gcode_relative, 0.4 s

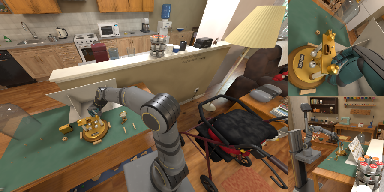R 456 268 162, 0 -3 -100, 54 84 -2, 28, tips 13 19 104, 20 59 105, 5 60 105. Base. Camera 16 128 660, 68 -27 -68, -37 -93 0

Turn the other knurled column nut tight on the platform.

G91 G1 X0.1 Y0.0 Z0.4 A0.0 B0.1 C42.2 S21.5
M100 (thumb) 0.2 5.7 0.8
M100 (index) 0.0 -4.1 0.0
M100 (middle) 0.0 -5.2 -0.1
